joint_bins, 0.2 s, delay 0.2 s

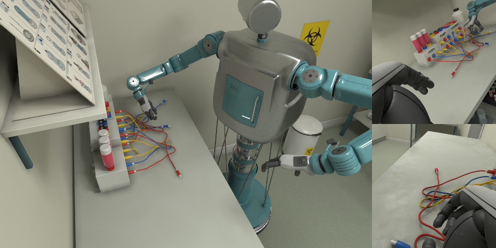R joints 6 53 -1 77 100 -91 -55, 313 -398 76, -43 31 -85, 59 80 -1, 11, tips 18 29 107, 18 65 107, 7 43 74. L joints 55 104 -70 122 142 -48 -56, 292 327 249, -17 -34 -93, -64 76 -15, 96, tips 15 12 123, 21 -106 124, 4 -106 125. Torso joints 372. Base. Camera 954 572 978, -51 -58 -64, -75 66 0

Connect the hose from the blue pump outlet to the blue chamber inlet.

127 124 126 124 125 131 123 28 128 128 128 128 128 128 128 128 128 128 128 128 128 128 128 128 255 128 128 128 128 128 128 128 128 128 128 128 128 128
